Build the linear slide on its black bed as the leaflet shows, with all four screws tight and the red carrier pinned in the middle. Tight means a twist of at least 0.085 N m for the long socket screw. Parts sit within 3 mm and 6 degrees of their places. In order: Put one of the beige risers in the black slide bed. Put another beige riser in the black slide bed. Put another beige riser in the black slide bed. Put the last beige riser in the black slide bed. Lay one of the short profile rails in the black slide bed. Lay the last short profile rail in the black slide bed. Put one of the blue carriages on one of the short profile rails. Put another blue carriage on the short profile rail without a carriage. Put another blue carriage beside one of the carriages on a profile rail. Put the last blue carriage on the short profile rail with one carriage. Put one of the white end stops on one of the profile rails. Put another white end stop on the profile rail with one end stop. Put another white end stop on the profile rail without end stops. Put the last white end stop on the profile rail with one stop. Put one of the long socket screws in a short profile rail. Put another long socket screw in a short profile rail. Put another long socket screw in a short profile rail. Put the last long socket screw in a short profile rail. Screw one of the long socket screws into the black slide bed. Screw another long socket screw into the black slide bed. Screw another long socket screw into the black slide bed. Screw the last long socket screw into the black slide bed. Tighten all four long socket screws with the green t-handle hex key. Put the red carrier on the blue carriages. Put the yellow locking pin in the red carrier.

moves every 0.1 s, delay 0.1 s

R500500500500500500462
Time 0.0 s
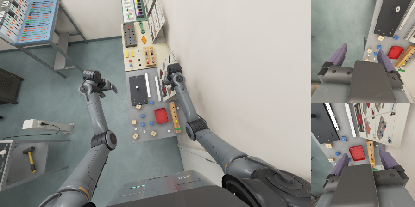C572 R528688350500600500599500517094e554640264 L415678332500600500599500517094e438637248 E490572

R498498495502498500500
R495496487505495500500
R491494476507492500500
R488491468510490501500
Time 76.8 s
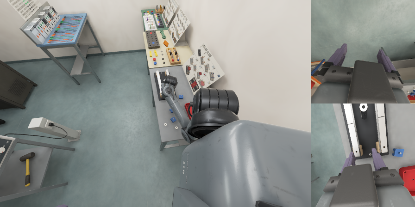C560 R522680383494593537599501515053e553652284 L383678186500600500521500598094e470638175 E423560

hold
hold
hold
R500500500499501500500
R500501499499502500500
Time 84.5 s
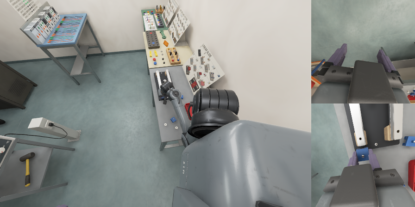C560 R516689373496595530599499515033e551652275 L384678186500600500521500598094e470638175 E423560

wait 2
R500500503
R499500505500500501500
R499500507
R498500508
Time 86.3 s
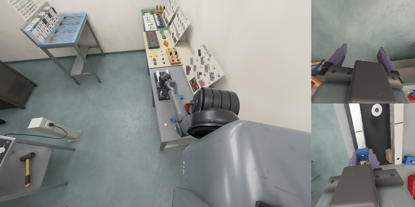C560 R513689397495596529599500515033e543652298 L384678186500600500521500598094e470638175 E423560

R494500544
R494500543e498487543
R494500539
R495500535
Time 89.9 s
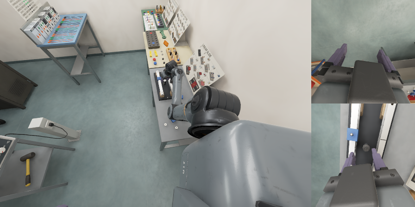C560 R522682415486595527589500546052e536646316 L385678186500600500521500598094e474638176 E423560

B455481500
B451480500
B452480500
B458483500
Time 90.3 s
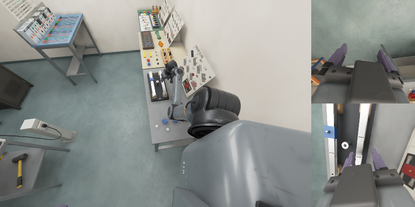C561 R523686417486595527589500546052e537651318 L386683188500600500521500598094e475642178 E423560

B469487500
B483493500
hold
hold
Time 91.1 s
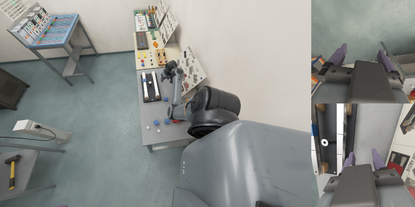C561 R517685415485595526587500549052e532649316 L388681182500600500518500598094e474641174 E423560

hold
hold
R501501499500499500500
R501501496500497499500
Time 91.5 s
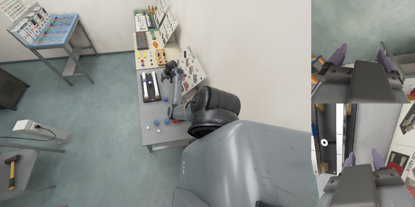C561 R517685415485595526587500549052e532649316 L387681182500600500518500598094e474641174 E423560

R501502494500494498500
R502503492499492498500e495503492
R504503489499491498500e493503488
R503504485499489498500e494503487
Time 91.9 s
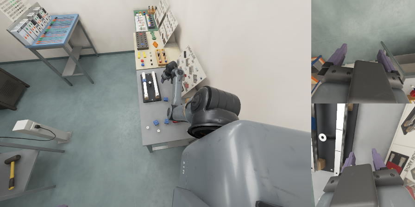C561 R518686412485596524582498557052e529650313 L387681182500600500518500598094e474641174 E423560

R504505483499487497500e494503486
R504506481498485497500e493504485
R504505479498484498500e492504484
R503505477498483499500e492503483
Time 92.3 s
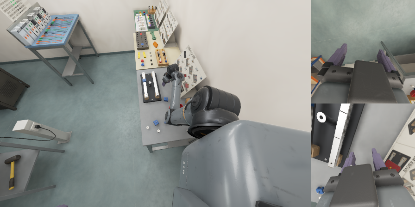C561 R520688406484597520570497571052e527651308 L387681182500600500518500598094e474641174 E423560

R502505475498482499500e492502482
R502505474499481499500e492502482
R501504474499482500500e492501482
R500504474499483502500e493501483
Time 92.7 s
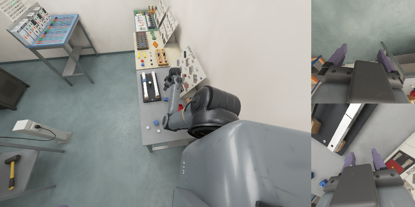C561 R521690393481597512545498589052e523652298 L387681182500600500518500598094e474641174 E423560

R500503475499483502500e493500484
R499502477499484502500e494500486
R498501479500486502500e495500487
R499501482500488503500e495500488
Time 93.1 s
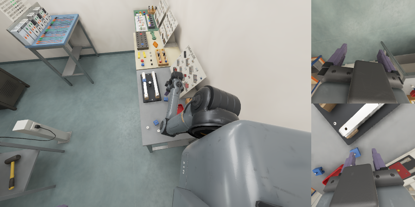C561 R521691383475597505522500598052e520652291 L387681182500600500518500598094e474641174 E423560

R499501484500490503500e496499491
R499501488500492502500e497499492
R499500492501494501500e499500495
R499500496
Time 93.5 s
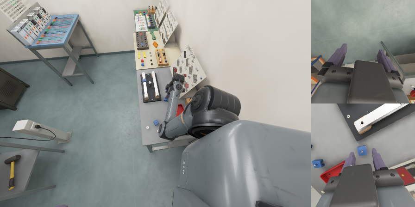C561 R521691377471596502509500600052e518652288 L387681182500600500518500598094e474641174 E423560

R499500498500499500500
R500500500
hold
hold
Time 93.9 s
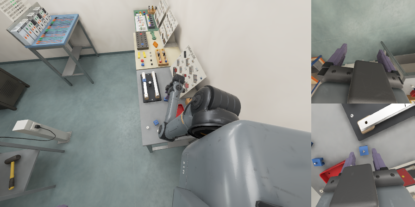C561 R521691376470596502506500600052e518652287 L387681182500600500518500598094e474641174 E423560

R500505500
R500510499
R499510499
R499506500
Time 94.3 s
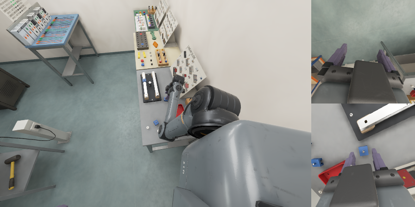C561 R521694375470596502506500600052e518652286 L387681182500600500518500598094e474641174 E423560

R500503501
hold
hold
hold
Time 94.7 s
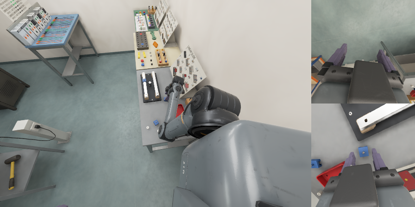C561 R521695375470596502506500600052e518652286 L387681182500600500518500598094e474641174 E423560

hold
R500510500
R501519499499499500500
R501521499
R500518500
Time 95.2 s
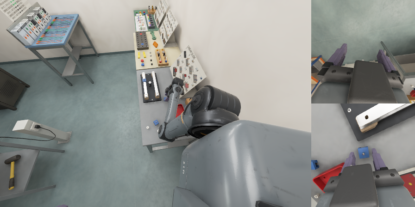C561 R521701375470596501505501600052e518652286 L387681182500600500518500598094e474641174 E423560

R499512500
R500507500500500500460
R501503500500501500460
R500501500501501500460
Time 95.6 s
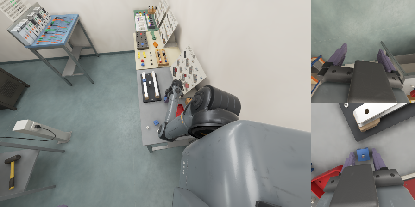C561 R521706375470596501505501600052e518652286 L387681182500600500518500598094e474641174 E423560

hold
R500500500
R501500501500500500460
R501500500500500500466
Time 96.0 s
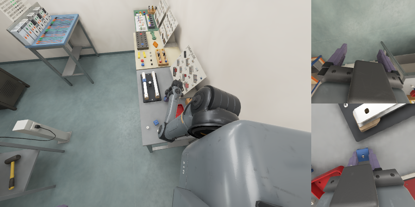C561 R521706375470595502506500600034e518652286 L387681182500600500518500598094e474641174 E423560

R500500500
hold
hold
hold
R500496500
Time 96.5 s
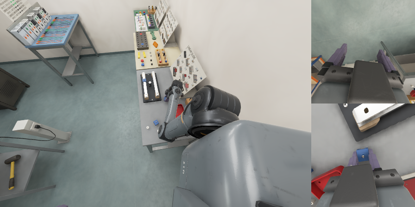C561 R521706375470595502506500600033e518652286 L387681182500600500518500598094e474641174 E423560

R499490500500501500500
R495480499500509500500
R492472499499519500500
R488468498499526500500
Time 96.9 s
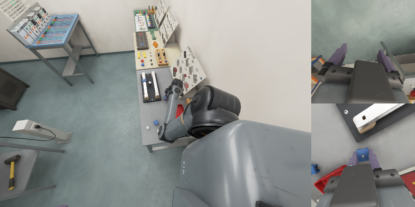C561 R519697375471596506520500598033e519652283 L387681182500600500518500598094e474641174 E423560

R487468498500531500500
R485477497500532500500
R485488497500532501500
R484496498500532501500
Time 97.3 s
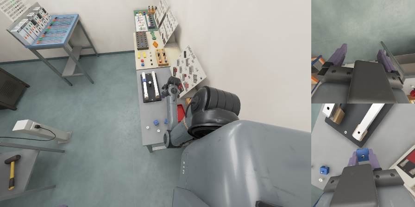C561 R513687374477596519564500577033e529654275 L387681182500600500518500598094e474641174 E423560

R484500498500532500500
R484503497500532500500
R485506496500530501500
R487507496500525501500
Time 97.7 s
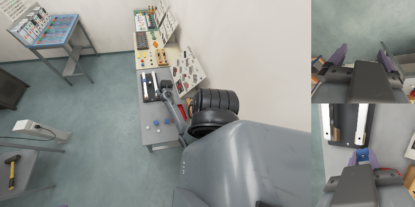C561 R506688372489596527592500539033e553655280 L388681182500600500518500598094e474641174 E423560

R490507497500520501500
R494507499500512501500
R497507499500505500500
R498504499500502500500
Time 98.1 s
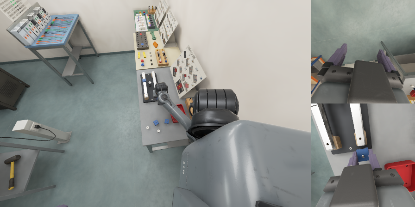C561 R503691371494595529598501520033e560654286 L387681182500600500518500598094e474641174 E423560

hold
hold
hold
hold
R500500503
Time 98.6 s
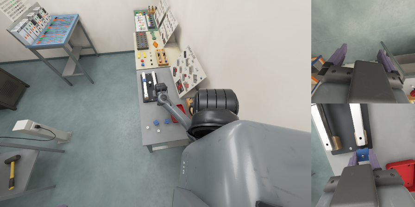C561 R503692371494596529598501519033e561654286 L387681182500600500518500598094e474641174 E423560

R500500506
R499499508
R499499508
R499500509
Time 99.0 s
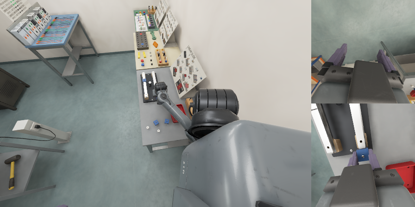C561 R503692374494596529598501519033e558655288 L387681182500600500518500598094e474641174 E423560

R499500508
hold
R500500501
hold
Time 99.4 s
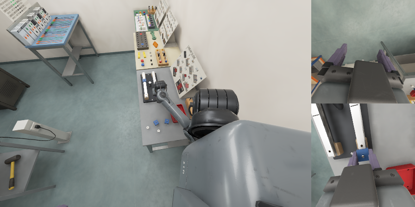C561 R502692376494596529598500519033e556655289 L387681182500600500518500598094e474641174 E423560

hold
R498500512
R497500525
R495500536
R493500541
